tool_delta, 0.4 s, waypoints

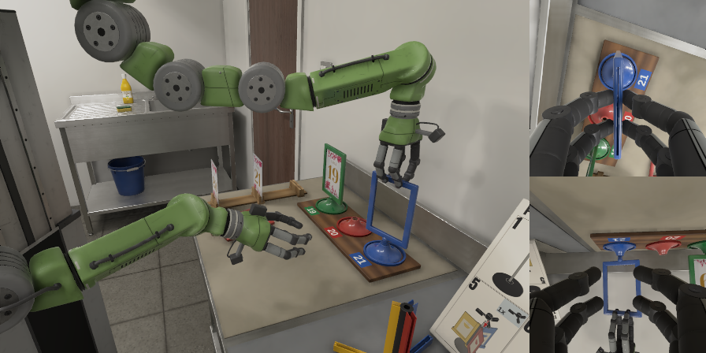R 66 421 626, 87 41 28, -31 0 95, 33, tips 18 -24 146, 18 24 146, -18 24 147, -18 -24 146. L 298 318 710, 0 100 0, -82 0 -57, 3, tips 19 9 146, 18 -10 146, -18 -9 147, -18 10 146. Base. Camera 541, -1 40 92, 100 2 0

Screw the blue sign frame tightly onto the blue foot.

R500500501500500500501t500500500i500501500m500500500r500500500 L501500502500500604497t500479489i500531480m500532480r500470482 B500500500
